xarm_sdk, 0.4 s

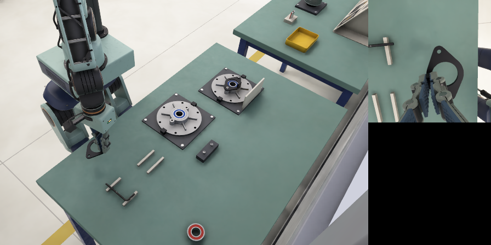R 296 -159 945, 0 -1 -100, -98 -21 0, 5. Camera 837 -452 1769, -39 51 -77, 75 66 5
arm.set_servo_cartesian([296.3, -158.9, 944.7, 179.9, -0.3, -77.9])
arm.set_gripper_position(31)

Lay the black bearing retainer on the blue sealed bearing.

arm.set_servo_cartesian([333.7, -65.9, 952.4, 179.7, 0.2, -80.9])
arm.set_gripper_position(0)
